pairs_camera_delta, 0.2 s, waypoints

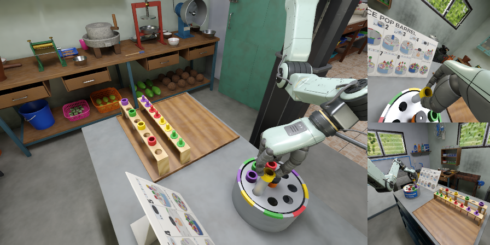R 235 134 504, -7 79 61, -100 -9 0, 16, tips 20 31 149, 21 79 150, 8 54 76, -14 52 67. Camera 648, 0 -76 -65

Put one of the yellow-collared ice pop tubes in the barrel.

position x=-10 y=+6 z=-1 rotation rx=+2.1 ry=+3.0 rz=-3.6 grip=-15 thumb thumb_x=+2 thumb_y=+10 thumb_z=-2 index index_x=+1 index_y=-10 index_z=-2 middle middle_x=+0 middle_y=+0 middle_z=+0 ring ring_x=+0 ring_y=+0 ring_z=+0
